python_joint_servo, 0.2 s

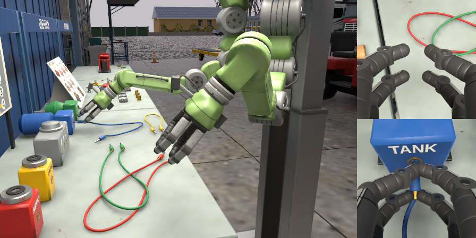R joints 9 0 49 50 23 -58 96, 724 -277 62, 76 -2 -65, -3 -100 0, 0, tips 18 -1 145, 18 7 147, -18 7 146, -18 -11 145. L joints 52 -2 53 78 88 -134 91, 490 480 185, 62 -16 -77, -25 -97 0, 16, tips 18 16 147, 18 -16 147, -18 -16 146, -18 16 147. Torso joints 738. Base. Camera 597 1068 427, -21 -94 -28, -98 22 -1
right.servo_j([0.164, -0.002, 0.855, 0.879, 0.406, -1.017, 1.675])
right.gripper.move(0.000)
right.move_thumb(0.018, -0.001, 0.145)
right.move_index(0.018, 0.007, 0.147)
right.move_middle(-0.018, 0.007, 0.146)
right.move_ring(-0.018, -0.011, 0.145)
left.servo_j([0.908, -0.033, 0.917, 1.356, 1.528, -2.340, 1.594])
left.gripper.move(0.016)
left.move_thumb(0.018, 0.016, 0.147)
left.move_index(0.018, -0.016, 0.147)
left.move_middle(-0.018, -0.016, 0.146)
left.move_ring(-0.018, 0.016, 0.147)
torso.move(0.738)
base.move(0.000, 0.000, 0.000)

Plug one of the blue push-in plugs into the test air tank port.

right.servo_j([0.168, -0.039, 0.794, 0.933, 0.397, -0.797, 1.566])
right.move_thumb(0.018, 0.037, 0.109)
right.move_index(0.018, -0.047, 0.088)
right.move_middle(-0.018, -0.045, 0.091)
right.move_ring(-0.018, 0.041, 0.094)
left.servo_j([0.905, -0.028, 0.912, 1.353, 1.522, -2.336, 1.592])
left.gripper.move(0.017)
left.move_middle(-0.018, -0.017, 0.147)
